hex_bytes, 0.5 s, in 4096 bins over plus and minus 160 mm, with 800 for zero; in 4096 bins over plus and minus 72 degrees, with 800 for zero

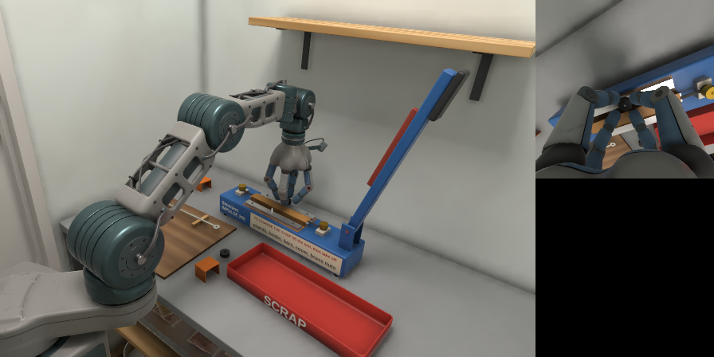R 83 485 886, 0 100 0, -32 0 -95, 28, tips 0 -24 158, 24 0 158, 0 23 157, -24 0 157. Base. Camera 587, 3 44 90, 100 -6 0

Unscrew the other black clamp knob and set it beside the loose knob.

8058018027FF800819E9C80083F7E67A48007DA8007B57D98548007D9800800800
